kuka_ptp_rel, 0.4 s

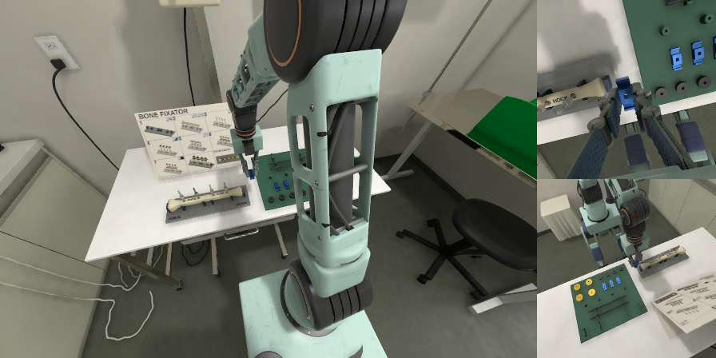R joints -4 20 5 111 -3 49 12, 468 61 909, 0 -1 -100, -1 -100 1, 17. Torso joints 289. Base. Camera -5 115 1421, 62 -16 -76, -26 -97 0

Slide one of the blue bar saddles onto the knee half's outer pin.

PTP_REL {A1 -9.24, A2 1.98, A3 2.24, A4 -4.98, A5 -1.14, A6 3.25, A7 11.81}
GRIP(0.0)
